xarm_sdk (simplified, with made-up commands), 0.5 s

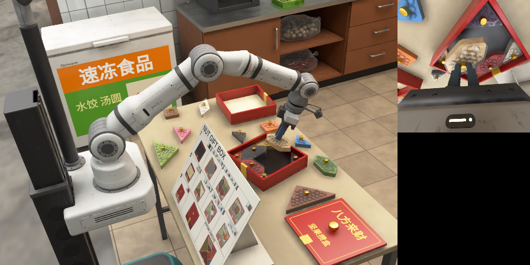R 669 -32 113, -34 20 -92, -49 -87 0, 13. Base. Camera 42 -1162 983, 23 81 -55, 94 -33 -9
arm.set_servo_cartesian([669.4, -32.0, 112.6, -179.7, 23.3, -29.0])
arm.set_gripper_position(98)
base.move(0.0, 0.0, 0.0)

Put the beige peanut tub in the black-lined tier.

arm.set_servo_cartesian([670.5, -32.9, 79.6, -180.1, 23.6, -29.7])
arm.set_gripper_position(0)
base.move(0.1, 0.0, 0.0)
